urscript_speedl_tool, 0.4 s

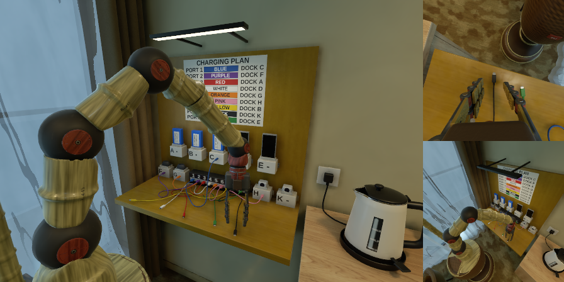R 95 498 693, -2 98 -18, -99 0 14, 49. Base. Camera 552, 0 26 97, 100 0 0

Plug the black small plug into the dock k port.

speedl(in_tool([-0.012, 0.005, 0.070, -0.01, -0.01, 0.13]), a=5)
rq_move(212)
set_base([0.000, 0.000, 0.000])
